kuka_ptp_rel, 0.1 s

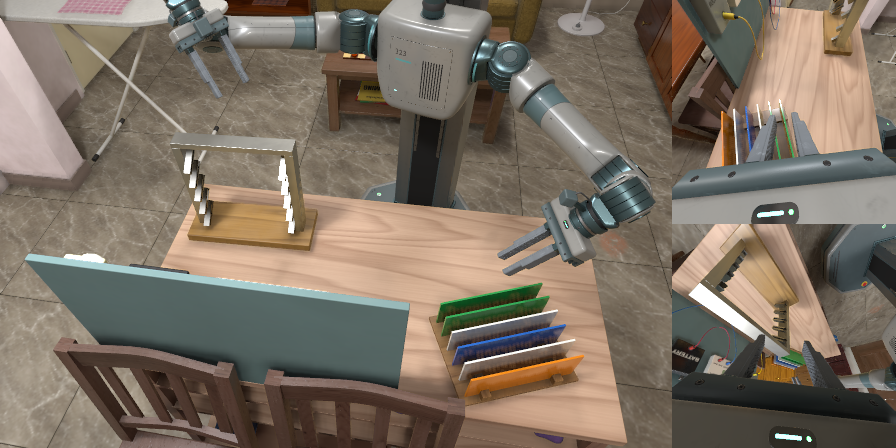R joints 96 56 -48 90 -63 108 -19, 564 -330 420, 14 55 -82, -94 34 7, 70. L joints 62 58 -25 85 -81 99 -31, 651 419 246, 28 -58 -76, -83 -54 11, 28. Torso joints 603. Base. Camera 1347 416 1110, -56 -33 -76, -47 88 -4

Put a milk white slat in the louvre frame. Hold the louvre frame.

R: PTP_REL {A1 2.70, A2 -2.08, A3 -3.96, A4 -4.89, A5 -0.41, A6 1.70, A7 -6.71}
L: PTP_REL {A1 1.00, A2 -1.15, A3 -0.85, A4 -4.35, A5 -2.12, A6 -0.54, A7 -3.46}
